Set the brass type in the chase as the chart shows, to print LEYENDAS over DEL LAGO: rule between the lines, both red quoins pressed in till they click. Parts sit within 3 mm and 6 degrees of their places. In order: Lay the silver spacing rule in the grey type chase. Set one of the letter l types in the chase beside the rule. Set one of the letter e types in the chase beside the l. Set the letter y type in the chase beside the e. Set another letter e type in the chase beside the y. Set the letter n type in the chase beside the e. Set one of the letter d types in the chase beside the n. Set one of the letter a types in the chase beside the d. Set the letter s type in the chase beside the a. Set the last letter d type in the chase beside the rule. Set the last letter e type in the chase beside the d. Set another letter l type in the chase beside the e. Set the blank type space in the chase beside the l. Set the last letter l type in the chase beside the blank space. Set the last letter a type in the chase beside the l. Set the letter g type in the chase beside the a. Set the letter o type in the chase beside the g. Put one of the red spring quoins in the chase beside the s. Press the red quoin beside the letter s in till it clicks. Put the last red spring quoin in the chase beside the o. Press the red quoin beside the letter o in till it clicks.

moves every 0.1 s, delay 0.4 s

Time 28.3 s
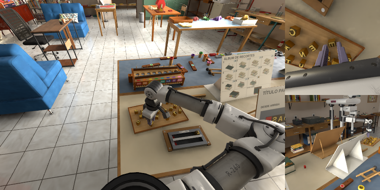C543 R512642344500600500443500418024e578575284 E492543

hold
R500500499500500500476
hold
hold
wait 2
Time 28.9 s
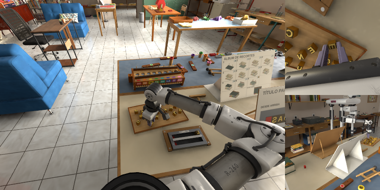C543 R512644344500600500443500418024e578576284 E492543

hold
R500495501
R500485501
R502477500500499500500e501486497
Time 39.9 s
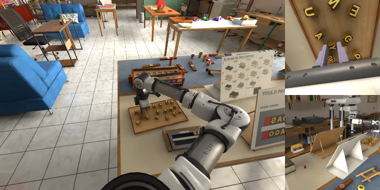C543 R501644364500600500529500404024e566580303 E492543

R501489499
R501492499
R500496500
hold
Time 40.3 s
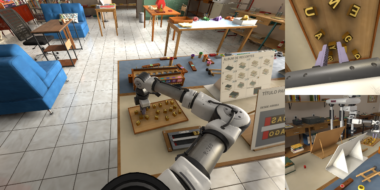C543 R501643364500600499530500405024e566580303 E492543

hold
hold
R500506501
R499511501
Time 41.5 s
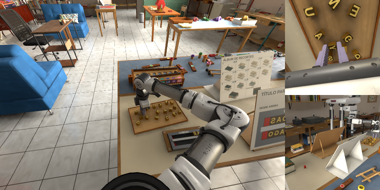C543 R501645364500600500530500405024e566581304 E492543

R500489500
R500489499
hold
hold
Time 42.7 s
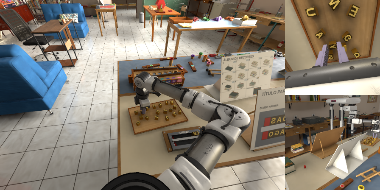C543 R501644364500600500530500405024e566580303 E492543

hold
R500498499
R500493499
R501489500
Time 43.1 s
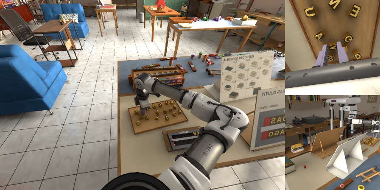C543 R501645365500600500530500405024e566582303 E492543

R501489500
hold
hold
R500500500
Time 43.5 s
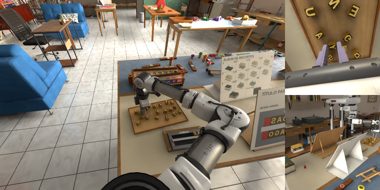C543 R501643364500600500530500405024e566581303 E492543

hold
R500501500
R499505500
R498510500
R499512500
R500510500
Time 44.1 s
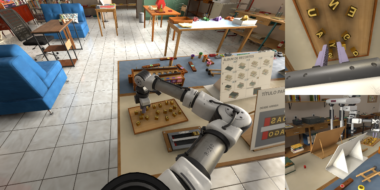C543 R501641364500600500530500405024e566580303 E492543

R500506500
hold
hold
R500501500
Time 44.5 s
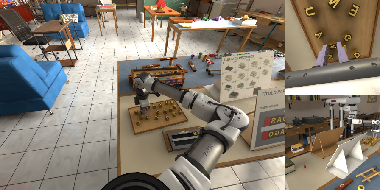C543 R501644364500600500530500405024e566582303 E492543

R500499501501500500500
R502498501
R503499501
R502501501
R501503501
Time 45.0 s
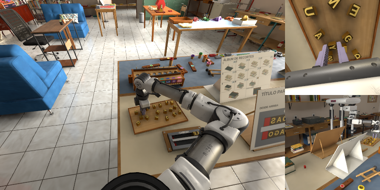C543 R501645364500600499530499405024e566582303 E492543

R500503500
R500503500
hold
hold
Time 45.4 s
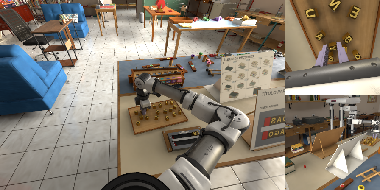C543 R501644365500600500530500405024e566582303 E492543

hold
R500500500500500500476
hold
hold
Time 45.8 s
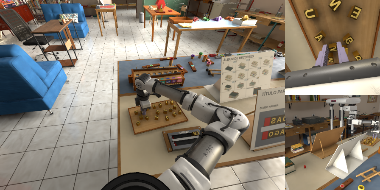C543 R502646365500600500530500405024e566583303 E492543

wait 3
R500495500
R500485500
R501477499500502500500
R504474497500504500500
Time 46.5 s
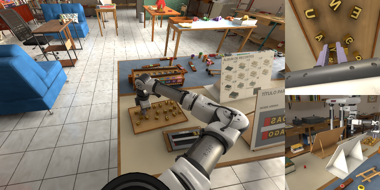C543 R502646365500600500530500405020e566583303 E492543

R510476494500511500500
R517482490500521500500e511486485
R520488488499529500500e513488482
R522492487499534500500e513495481
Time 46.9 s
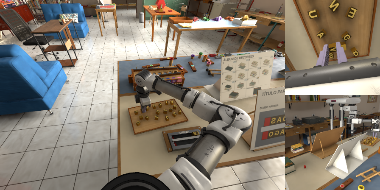C543 R502639364500600501528501404020e566581302 E492543

R522495487500536501500e514496478
R522498487500537500500
R522498487500536500500
R522498487500536500500e512497477
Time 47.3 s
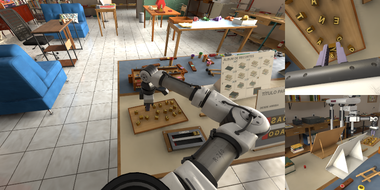C543 R509632360500600500495500400020e570576297 E492543

R522499487500537500500e512496476
R522499487499537501500e509497479
R522499487499536501500e509497478
R522500486500536500500e509497476
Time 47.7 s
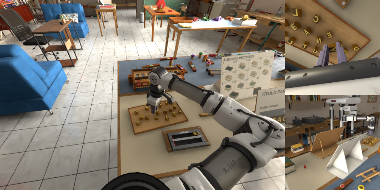C543 R518631354500600501444501417020e576575287 E492543

R522500487500536500500e508498477
R522500487500536500500e507497477
R522500487500536500500e506498478
R522500486500537500500e506498476
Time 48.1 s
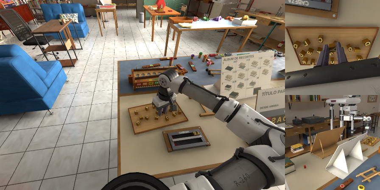C543 R528630348500600500409500458020e580573278 E492543

R522500487500537501500e505497476
R522500487500536501500
R522500487500536500500
R522501487500536500500
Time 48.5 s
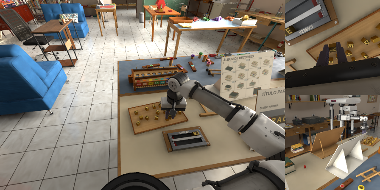C543 R537631342500600500401500511020e583573267 E492543

R522502487500536500500e502496478
R522502487500537500500e501494479
R522502486500535500500e501498478
R521504486500533500500e501501478
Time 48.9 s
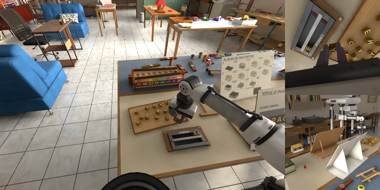C543 R546630336500600500421500561020e585571257 E492543

R520507488500527500500e500501482
R518511490500518500500e500502484
R513514492500510500500
R505514496
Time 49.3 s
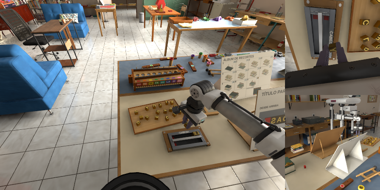C543 R555632331500600500462500593020e586571248 E492543

R501511499500501500500
hold
hold
hold
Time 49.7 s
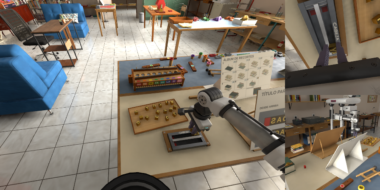C543 R562637326500600500486500599020e586572241 E492543

R499502501
R499506501
R500510500
R500512498
R501511498
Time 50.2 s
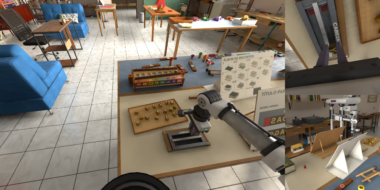C543 R562639326500600500486500599020e586574241 E492543

R501508500
R501505501
R501503500
R501501500
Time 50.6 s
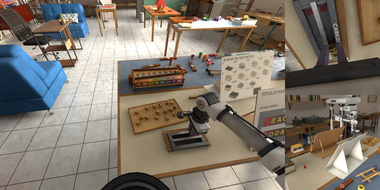C543 R561643326500600500486500599020e586576241 E492543

hold
hold
R500500500500500500510
R500500500500500500504
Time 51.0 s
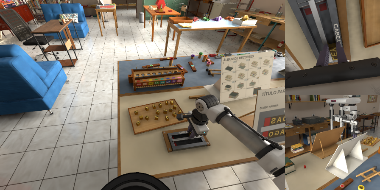C543 R562645326500600500486500599020e586577241 E492543

hold
hold
hold
hold
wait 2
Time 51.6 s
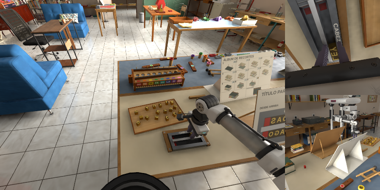C543 R562645326500600500486500599030e586577241 E492543

R500493500
R498486501500499500500
R492483506500495500500
R483485512500489500500
R474489518499480500500
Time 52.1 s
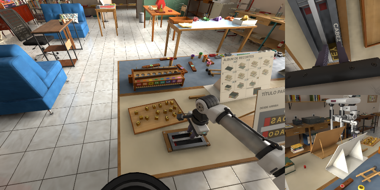C543 R562645326500600500486500599024e586577241 E492543

R468492522500472500500e498495535
R464495525500468500500
R462496526500467500500
R461497526500467500500
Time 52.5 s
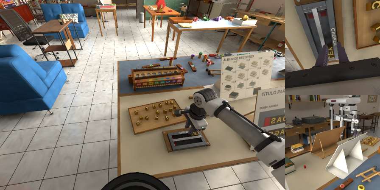C543 R557638330500600500474500597024e586575244 E492543

R462498526500467500500e490499542
R464499525500469500500e488499541
R467499523501471500500e487501537
R471500519501477500500e489501529
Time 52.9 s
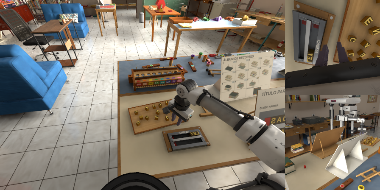C543 R542636341500600500433500574024e585574260 E492543

R477502515500484500500
R485505510500492500500
R492508506
R497510503
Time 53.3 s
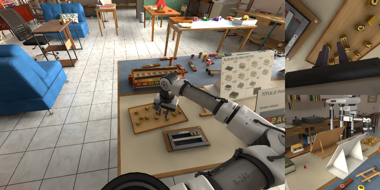C543 R529635350500600500409500542024e580574277 E492543

R498511501
R500507500
R500503499500499500500
hold
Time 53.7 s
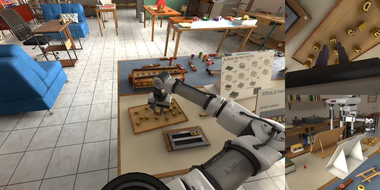C543 R522638355500600500404500528024e577575285 E492543

R500500500
hold
R500505501
R499510500501499500500
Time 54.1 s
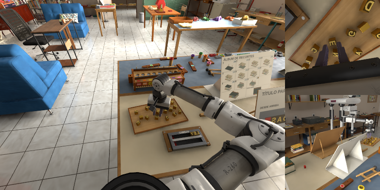C543 R522640355500600500404500527024e577577286 E492543

R499512500
R500511500
R501507500
hold
hold
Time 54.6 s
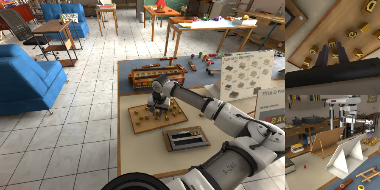C543 R521643355500600500404500526024e577578286 E492543

hold
R500500500500500500476
hold
hold
hold
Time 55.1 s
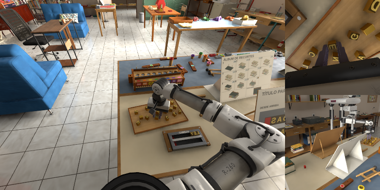C543 R522645355500600501404500526024e577580285 E492543

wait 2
R500495500
R500486500
R500480500
R502479499499499500500e501487498
R507482495500494500500e502487494
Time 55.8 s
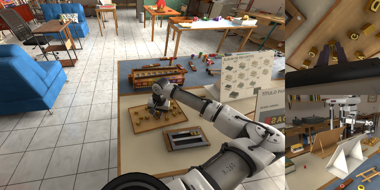C543 R522645355500600501404500526020e577580285 E492543

R513488490500485500500e506492486
R518493487500476500500e509497479
R520496485500469500500e509499477
R521497484499465500500
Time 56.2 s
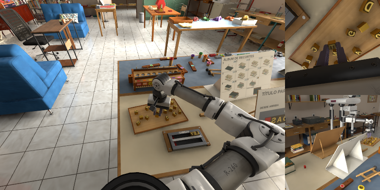C543 R522639355500600500403500526020e577576285 E492543

R522498484499464500500
R522499483500464499500
R522499484500464499500e507501475
R522499484500464499500e506499475
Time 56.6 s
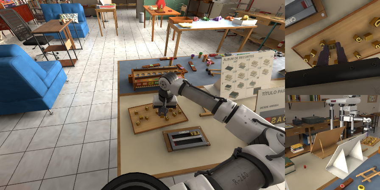C543 R528635350500600501400500494020e581574277 E492543

R522500484500464500500e505501475
R522501484500464500500e504501475
R521500483499464499500
R521500483499465499500
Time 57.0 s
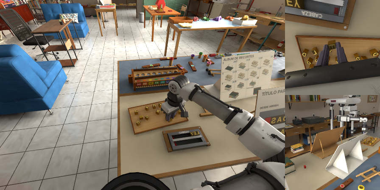C543 R538634343500600500417500444020e584575266 E492543

R521500484500465500500
R520501485500468500500e502502475
R518501487500473499500e501500479
R516503489500480499500e500501484
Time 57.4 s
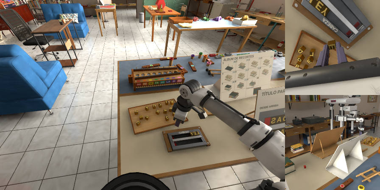C543 R547634336500600500458500409020e586576255 E492543

R512505491500488500500e500502485
R508506494500495500500
R504509497
R501508500
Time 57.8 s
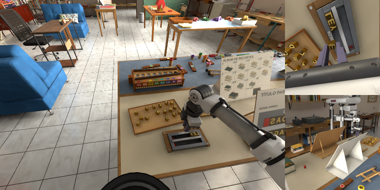C543 R555636329500600500503500400020e586578245 E492543

R500505500
hold
hold
hold
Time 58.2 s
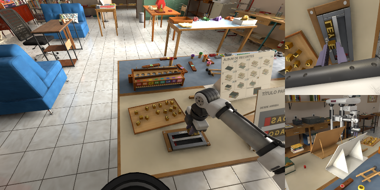C543 R559637326500600500514500401020e586578241 E492543

R500502500
R500505500
R500510499500499500500
R500512498
R500511498
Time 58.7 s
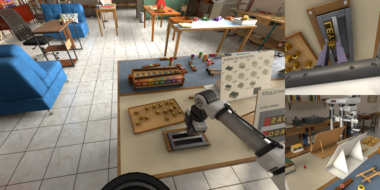C543 R559639326500600500514500401020e586579241 E492543

R501508500
R501505501
R501503501
hold
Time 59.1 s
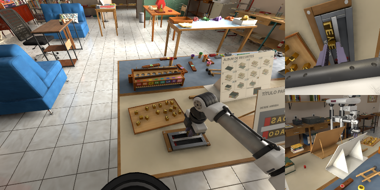C543 R559642326500600500514500401020e586581241 E492543

hold
R500500500500500500510
R500500500500500500504
hold
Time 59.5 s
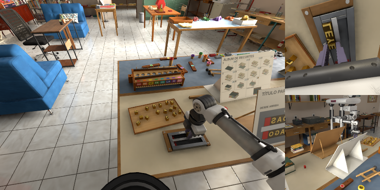C543 R559645326500600500514500401020e586582241 E492543

hold
hold
hold
hold
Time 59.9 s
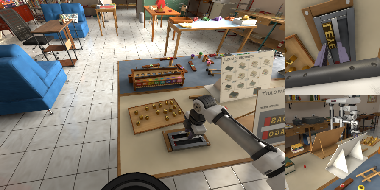C543 R559645326500600500514500401030e586582241 E492543

hold
R500491500
R499481501500499500500
R494474506500495500500
R487473513500490500500e500483518
R480477521500486500500
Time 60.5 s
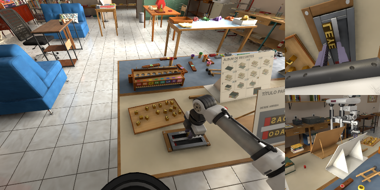C543 R559645326500600500514500401024e586582241 E492543

R474483527500483500500
R470491530500481500500
R470495531500481500500
R470498531500481500500e492499542
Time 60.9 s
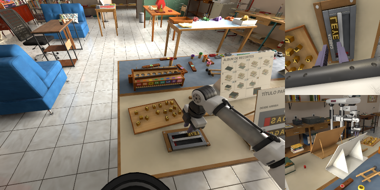C543 R555634330500600500524500403024e586578244 E492543

R469500532500481500500e489498543
R469502532500481500500e487498542
R470503531501481500500
R472505528501483500500
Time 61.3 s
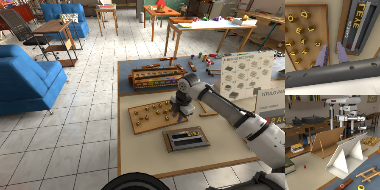C543 R543631343500600500550500413024e585576261 E492543

R475509525500485500500
R481515519500489500500
R488519512501494500500
R494518506
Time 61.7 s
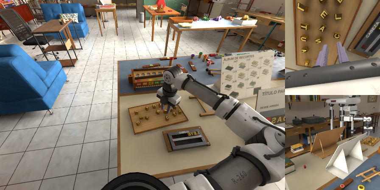C543 R531631356500600500572500431024e580575279 E492543

R498514502e498504503
R500508500500500500500
hold
hold
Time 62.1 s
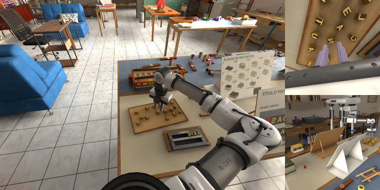C543 R524637364500600500581500441024e575579290 E492543

R500500500
R500501500
R500506500500503500500
R500510501500504501500
R500512501500503501500
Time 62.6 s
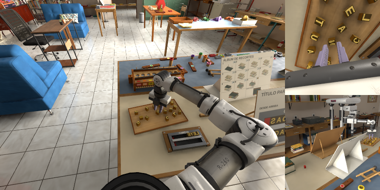C543 R524641364500600500581500441024e574581291 E492543

R500511500
hold
R500502500
hold
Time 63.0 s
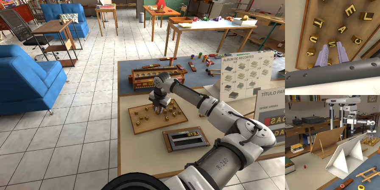C543 R524644364499600500579501438024e574582291 E492543

hold
R500500500500500500476
hold
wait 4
R500498500
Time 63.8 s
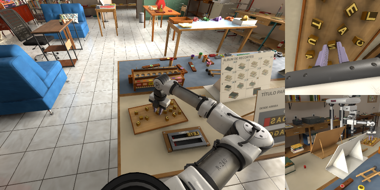C543 R524646364499600500578501438024e574584291 E492543

R500490500
R500482500
R501479499
R503481496500501500500
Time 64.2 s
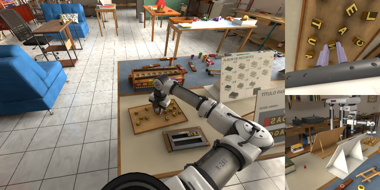C543 R524646364499600500578501438020e574584291 E492543

R510485488500505500500
R517490481500510500500e512493478
R522494475500515500500e514495470
R524496471500518500500e515496465
